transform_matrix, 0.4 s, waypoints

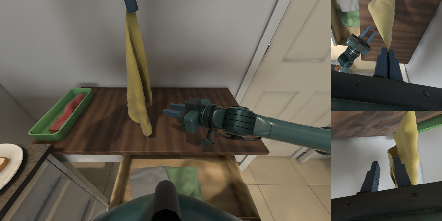R 447 -15 985, 58 75 -33, -79 62 1, 27. L 489 76 1260, 9 -20 -98, 99 -5 10, 2. Base. Head 0 42. Camera 113 0 1280, 74 0 -67, 0 -100 0
right matrix: -0.205 -0.787 0.582 0.447 -0.253 0.617 0.745 -0.015 -0.946 0.005 -0.325 0.985; gripper: 0.027
left matrix: 0.071 0.993 0.092 0.489 0.979 -0.051 -0.197 0.076 -0.191 0.104 -0.976 1.260; gripper: 0.002
base: 0.000 0.000 0.000
head: 0.000 0.732

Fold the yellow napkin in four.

right matrix: -0.204 -0.765 0.610 0.450 -0.240 0.644 0.727 -0.010 -0.949 0.002 -0.315 0.985
left matrix: -0.030 0.995 0.097 0.489 0.977 0.049 -0.209 0.076 -0.213 0.088 -0.973 1.261; gripper: 0.003
